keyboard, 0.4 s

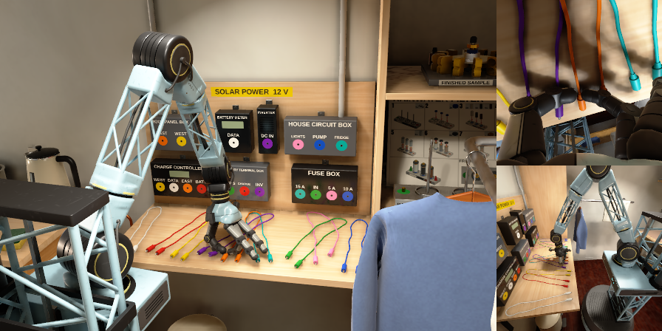R -110 829 1396, 6 98 -20, 85 -16 -50, 6, tips 0 -16 157, 30 125 157, 0 13 160, -30 125 157. Base. Camera 836, -2 35 94, 100 5 0

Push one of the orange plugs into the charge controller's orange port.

> x4 thumb 0 -4 -1 middle 0 -5 0
